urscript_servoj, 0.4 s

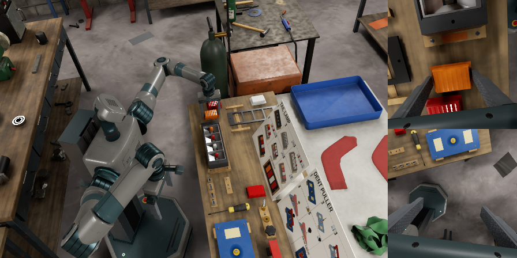R joints 148 48 -101 100 -45 115 -122, 417 -298 446, 0 0 -100, 0 -100 0, 128. L joints 126 99 -121 126 88 -97 -41, 359 539 26, 0 0 -100, -93 -36 0, 88. Torso joints 628. Base. Camera 805 -856 1541, -25 62 -75, 96 26 -11
servoj([2.5860, 0.8423, -1.7593, 1.7416, -0.7786, 2.0050, -2.1263]) # right
rq_move(0) # right
servoj([2.1924, 1.7342, -2.1034, 2.1983, 1.5413, -1.6910, -0.7094]) # left
rq_move(79) # left
set_torso([0.628])
set_base([0.000, 0.000, 0.0000])

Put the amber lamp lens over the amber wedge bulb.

servoj([2.1904, 1.7348, -2.1048, 2.1966, 1.5401, -1.6873, -0.7115]) # left
rq_move(159) # left
set_base([0.000, 0.000, -0.0003])
